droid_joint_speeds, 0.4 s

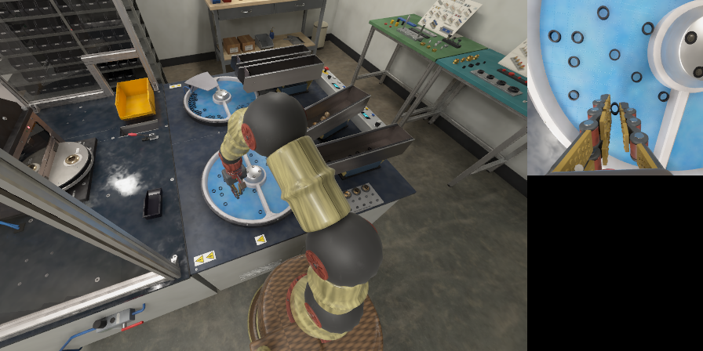R joints -12 16 37 92 0 34 0, 556 112 64, 0 0 -100, 21 -98 0, 12. Torso joints 263. Base. Camera 47 169 902, 55 -20 -81, -33 -94 0

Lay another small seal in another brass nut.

[0.27, -0.31, 0.13, 0.38, 0.02, -0.20, -0.36, 0.92, 0.000, 0.000, 0.000, 0.000]
